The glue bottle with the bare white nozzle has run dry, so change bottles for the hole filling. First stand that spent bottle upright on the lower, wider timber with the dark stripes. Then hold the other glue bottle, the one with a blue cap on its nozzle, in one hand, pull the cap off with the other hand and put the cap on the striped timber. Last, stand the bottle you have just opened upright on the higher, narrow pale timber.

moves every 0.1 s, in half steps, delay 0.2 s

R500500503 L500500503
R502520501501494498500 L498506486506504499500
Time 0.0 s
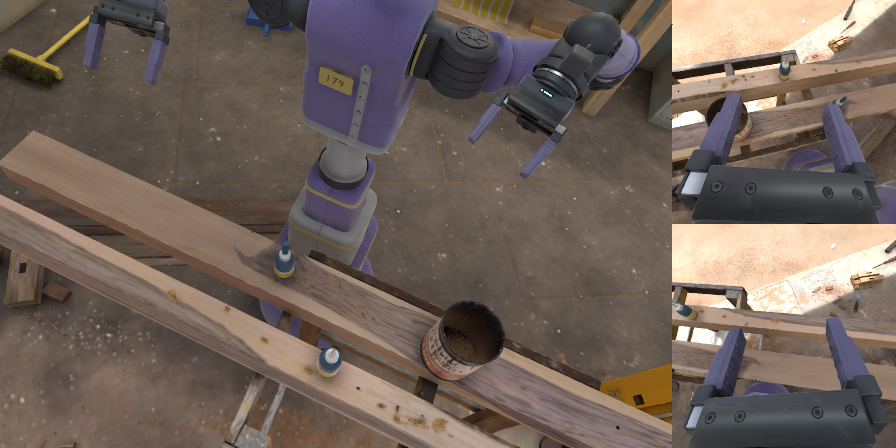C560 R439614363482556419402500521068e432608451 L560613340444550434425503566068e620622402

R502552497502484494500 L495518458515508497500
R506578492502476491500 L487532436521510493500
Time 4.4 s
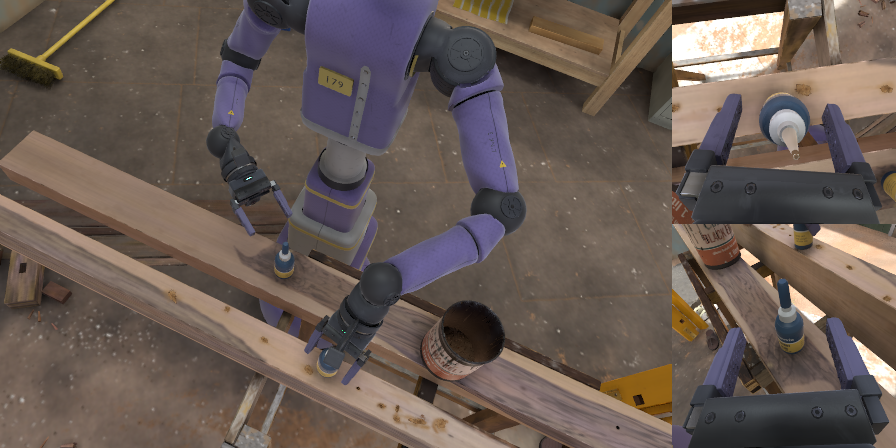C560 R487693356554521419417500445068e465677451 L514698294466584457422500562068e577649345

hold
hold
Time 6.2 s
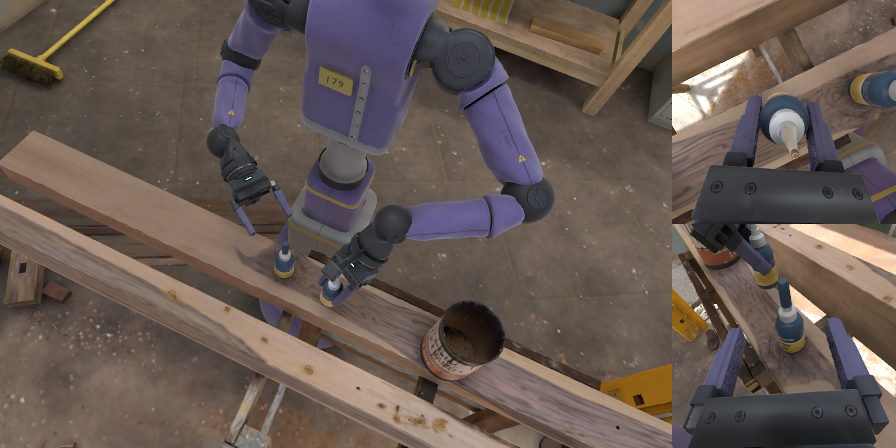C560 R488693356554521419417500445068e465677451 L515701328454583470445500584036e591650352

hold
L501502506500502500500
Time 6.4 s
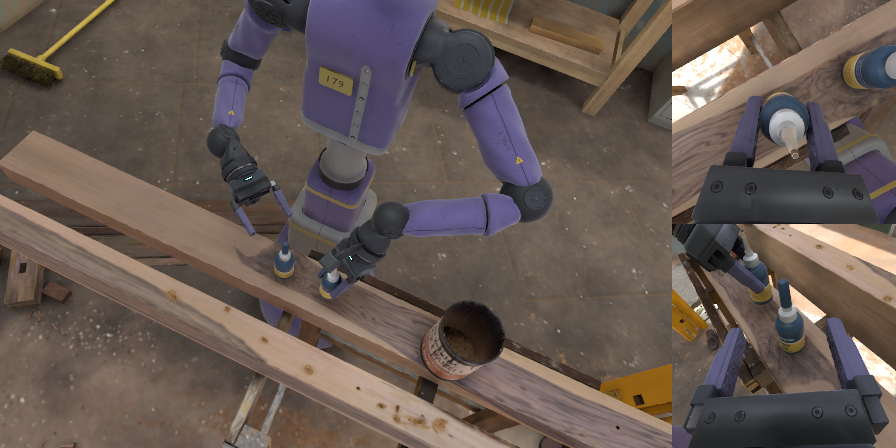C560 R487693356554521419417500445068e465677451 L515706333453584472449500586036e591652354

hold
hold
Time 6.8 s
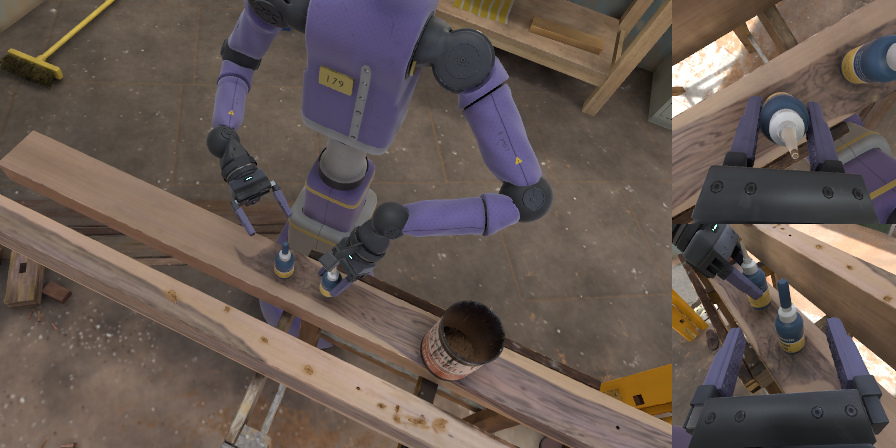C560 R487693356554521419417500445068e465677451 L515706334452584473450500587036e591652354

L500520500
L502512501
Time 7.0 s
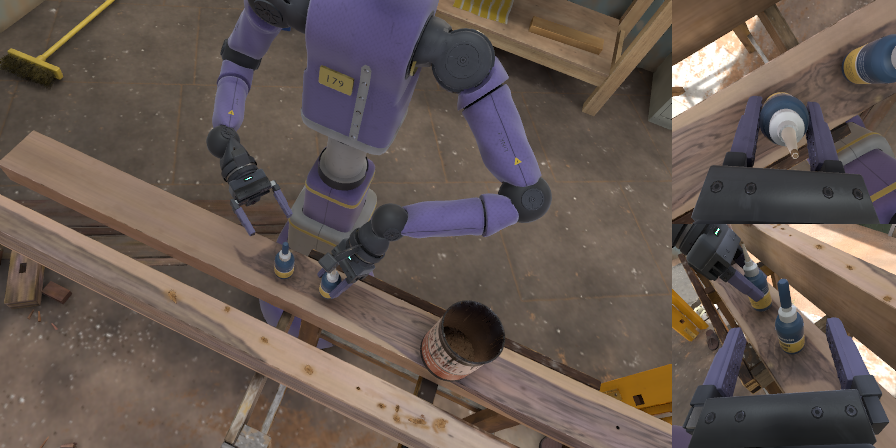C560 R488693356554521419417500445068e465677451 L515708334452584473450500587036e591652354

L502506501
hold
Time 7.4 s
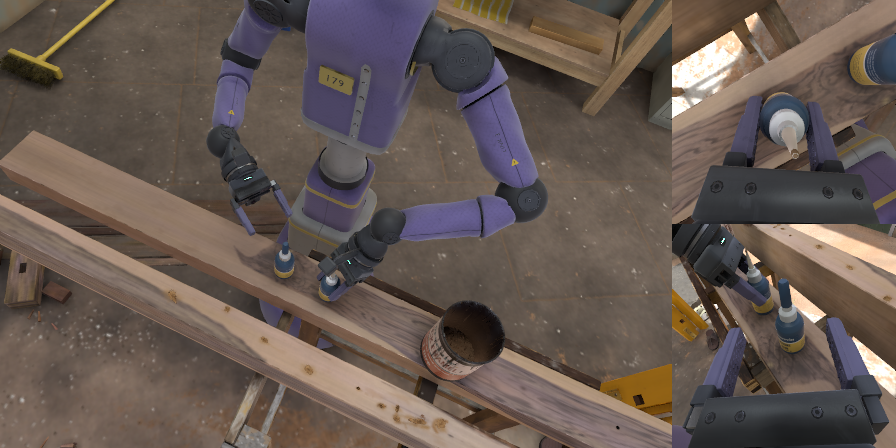C560 R487693357554521419417500445068e465677451 L515710333452583472450500587036e590654355

hold
hold
hold
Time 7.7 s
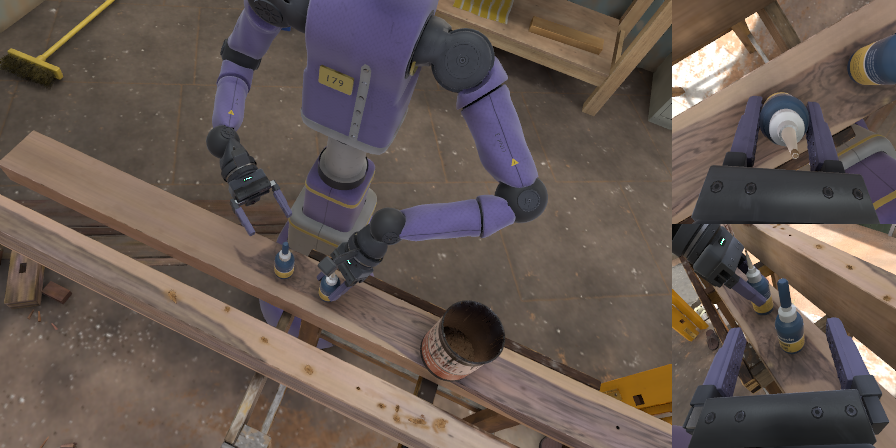C560 R487693356554521419417500445068e465677451 L515710333452583472450500587036e590654355

L500498503
hold
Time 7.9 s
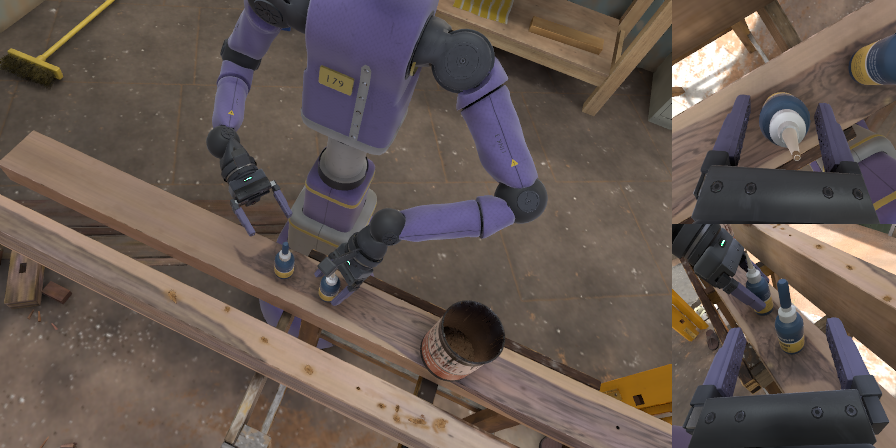C560 R487693356554521419417500445068e465677451 L515711333452584472450500587063e590654355

R502500501 L500494503
R504508498 L503472505
R507518495 L508446509
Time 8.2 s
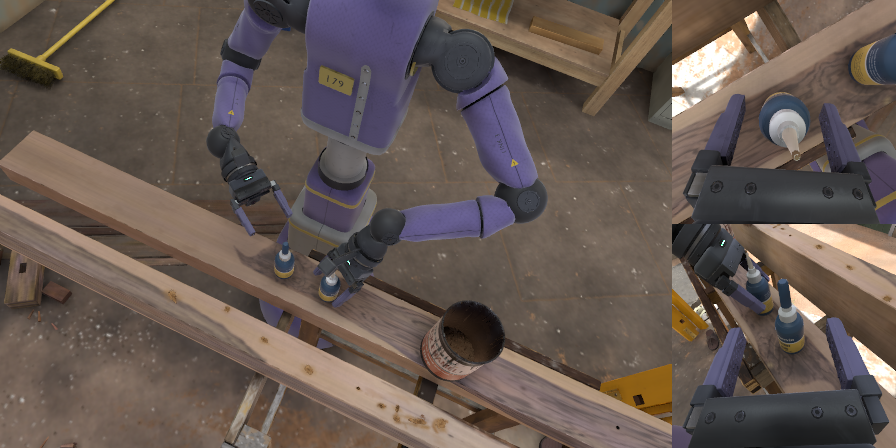C560 R487693356554521419417500445068e465677451 L515711333452584472450500587063e590654355

R507528491 L503428510500502500500
R510534487 L490418510501504498500
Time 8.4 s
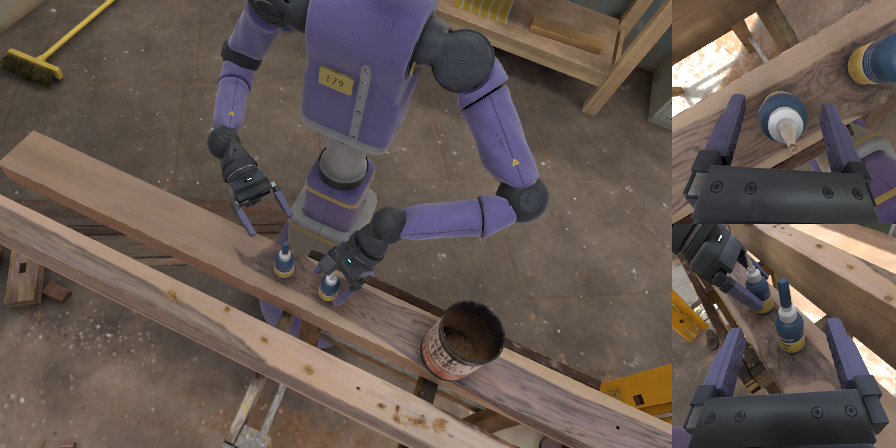C560 R488694356554521419417500445068e466678450 L515706334452583472450500587063e592651354

R512536484 L473416509502510497500
R514536483 L460418509502516497500
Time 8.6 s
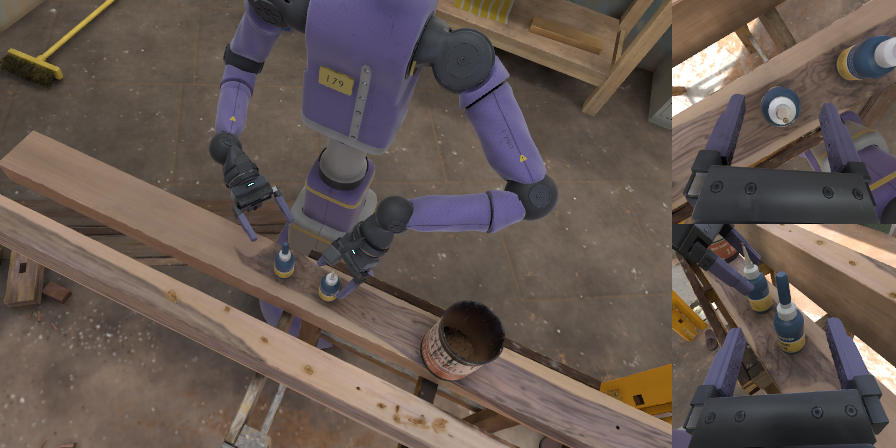C560 R489698354554521419417500445068e468679448 L515698335452584473451500587063e592648353

R516534480 L452428513501518496500e456478462
R517528475 L449438516501516496500
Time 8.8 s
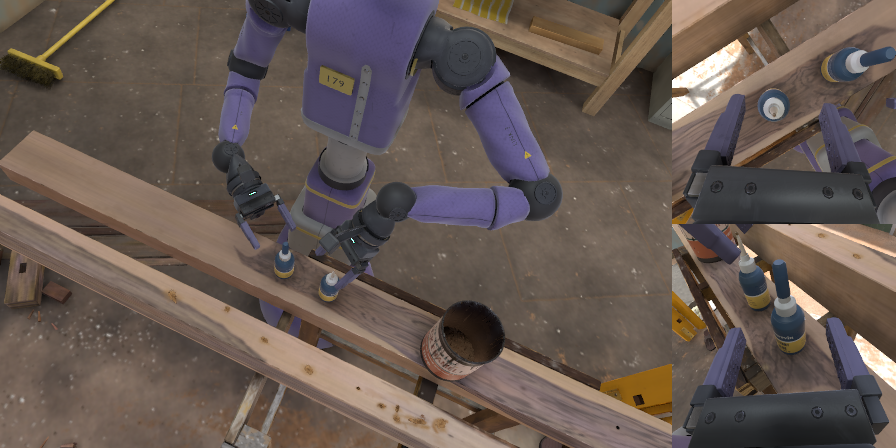C560 R491702352554521419417500445068e471681445 L512689336452584476455500589063e589646349

R518524474 L455450521502514497500
R521520473 L464462523501514498500
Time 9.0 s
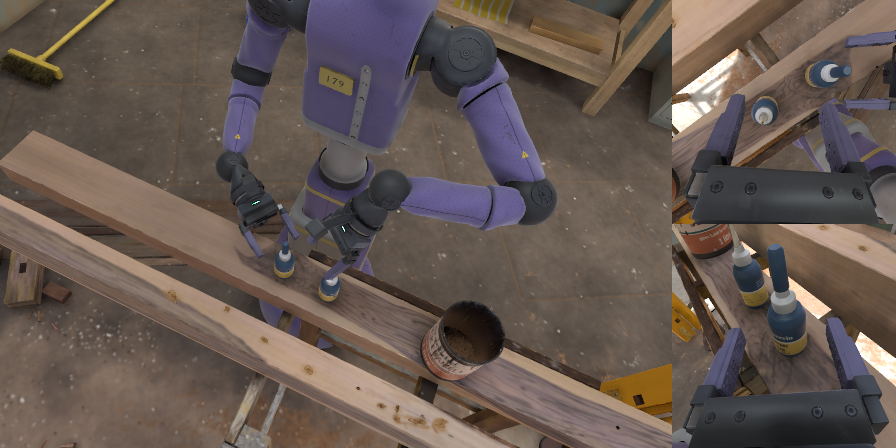C560 R492706349554521419417500445068e473682441 L506681337452585479461501592063e583643345

R519512476 L477476523
R515506481 L488486521500504500500
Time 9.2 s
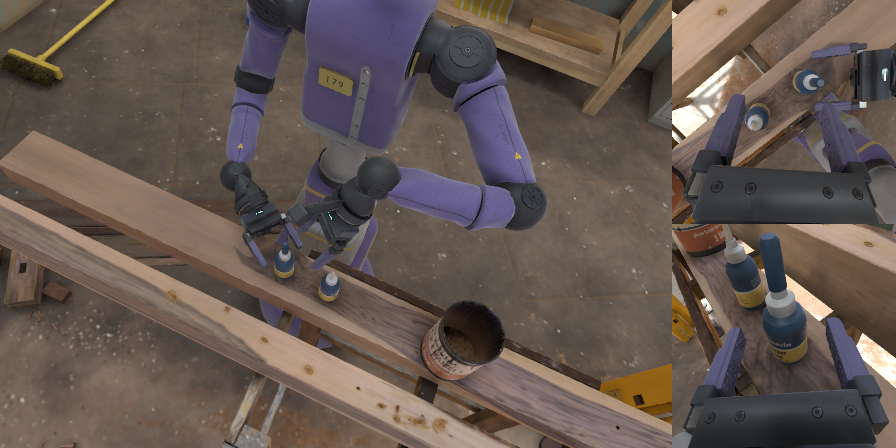C560 R495709346554521419417500445068e475683437 L502676339452586483466500594063e579642343

R507502491 L496492515
hold
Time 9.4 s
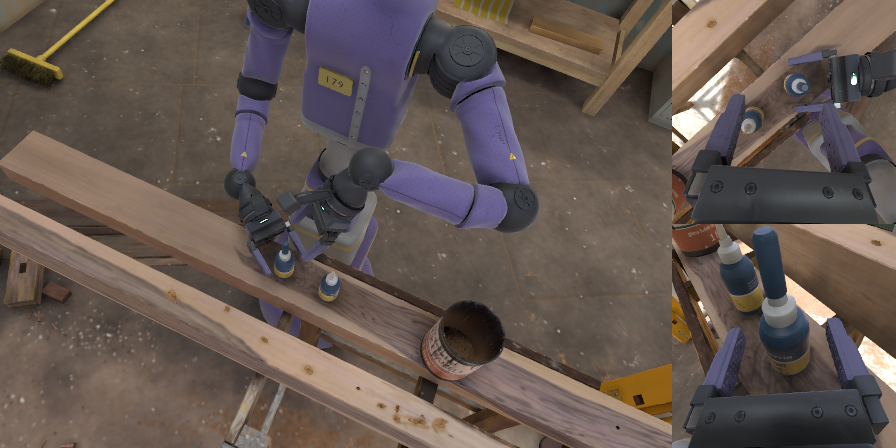C560 R497710343554521419417500445068e476683435 L500674341452586484468500595063e577642343

R500498503
hold
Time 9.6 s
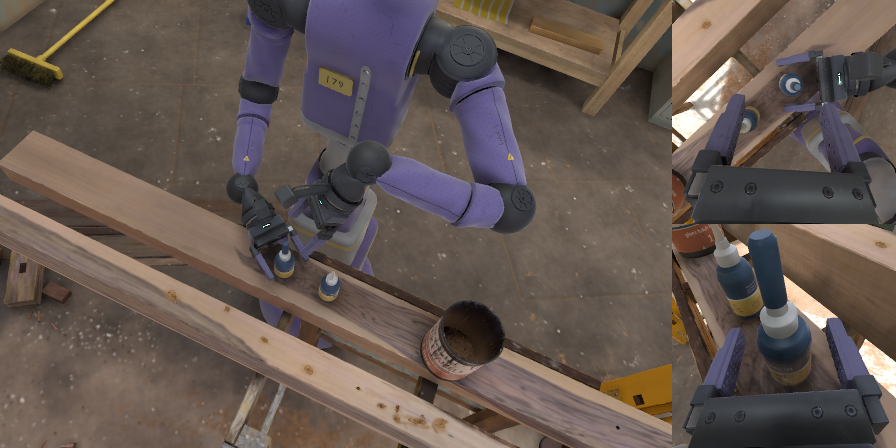C560 R497710342554521419417500445068e476684434 L499673342452586484469500595063e576642342

R500500503500500500463 L499500502500500500468
hold
L500498503
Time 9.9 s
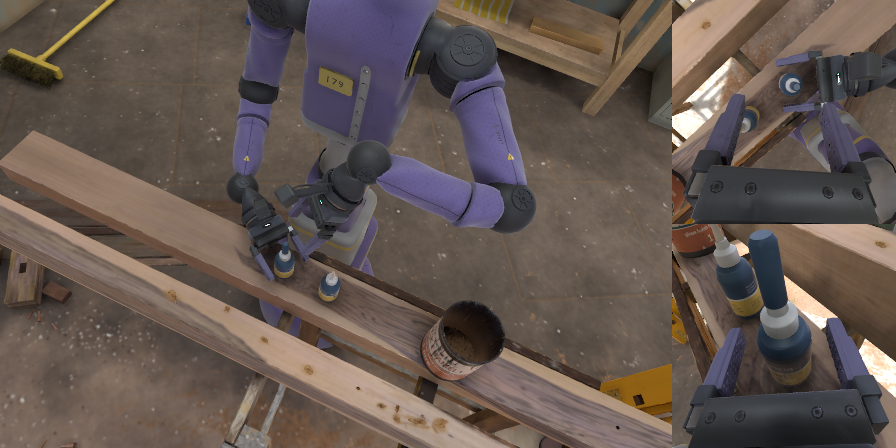C560 R497710342554521419417500445068e476684434 L499674342452586484469500595063e576642342

hold
hold
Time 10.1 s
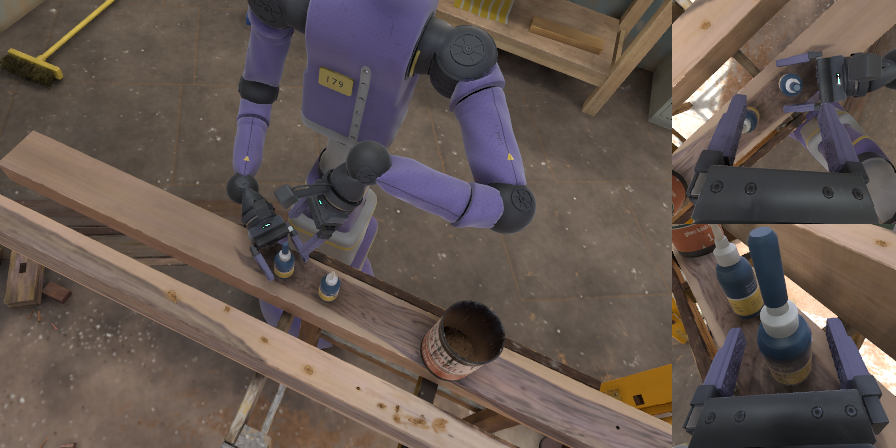C560 R497710342554521419417500445055e476684434 L499674342452586484469500595045e576642342

hold
hold
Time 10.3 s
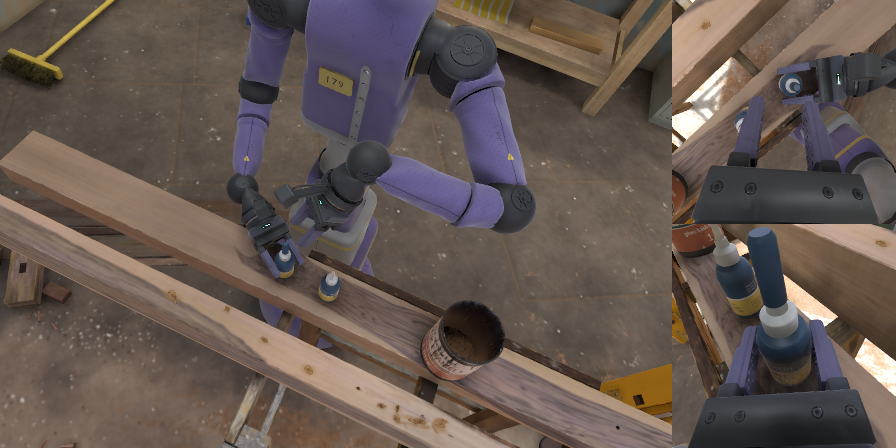C560 R497710342554521419417500445036e476684434 L499673342452586484469500595031e576642342

hold
R499498502500500500490
hold
R500498503
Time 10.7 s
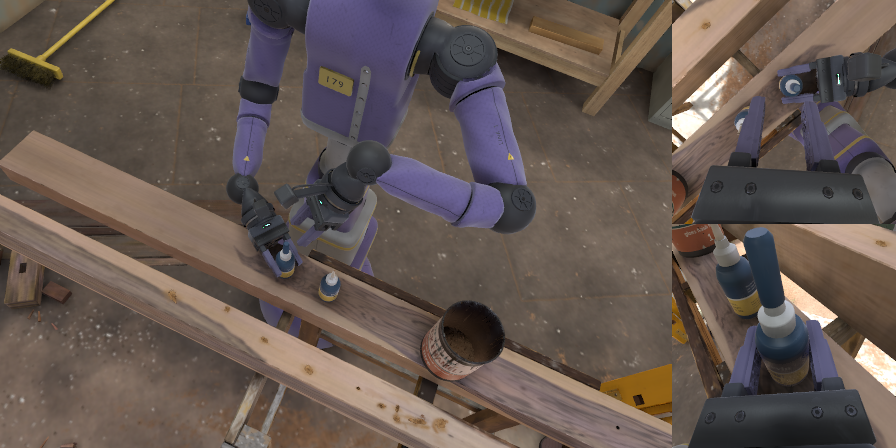C560 R497710342554521419417500445036e476684434 L499673342452586484469500595031e576642342

hold
R502494501
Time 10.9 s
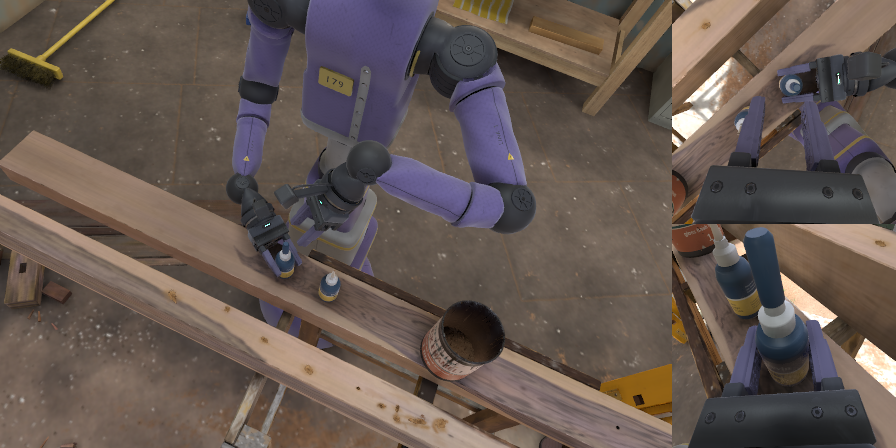C560 R497710342554521419417500445035e476684434 L499674342452586484469500595031e576642342

R499480494500502500500
R497468488
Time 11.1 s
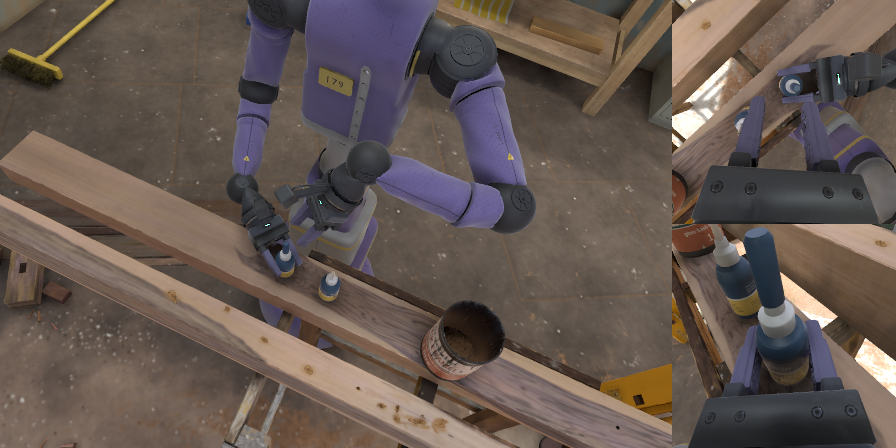C560 R497710342554521419417500445035e476684434 L499673342452586484469500595031e576642342

R496468479
R497476475498502499500
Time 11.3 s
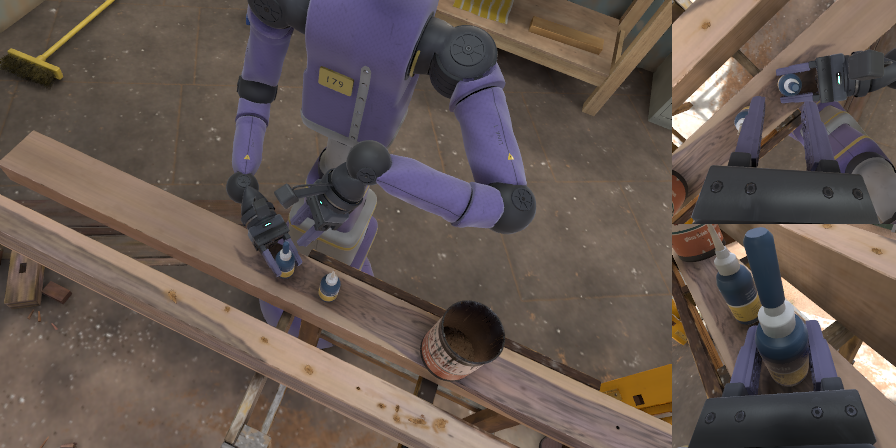C560 R497707340553521418416500445035e474683434 L499673342452586484469500595031e576642342

R498486486
R500494497
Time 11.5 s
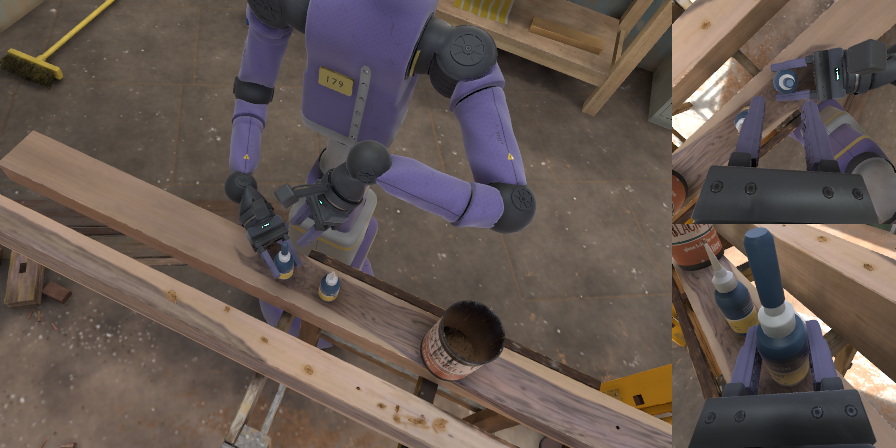C560 R496704337553521418416500446035e473683431 L499674342452586484469500595031e576642342

R500498503499500502500
hold
